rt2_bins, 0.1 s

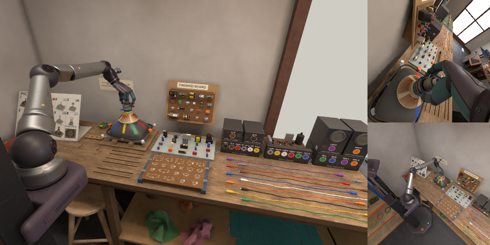R 688 -1 253, 1 1 -100, -5 -100 -1, 45, tips 13 14 124, 24 74 125, 6 75 125, -10 42 56, -22 42 51. Base. Camera -336 -544 708, 87 16 -46, 20 -98 3

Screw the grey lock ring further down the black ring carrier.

0 128 128 128 128 128 128 116 128 127 128 128 130 128 128 130 128 128 128 129 128 128 129 128 128 128
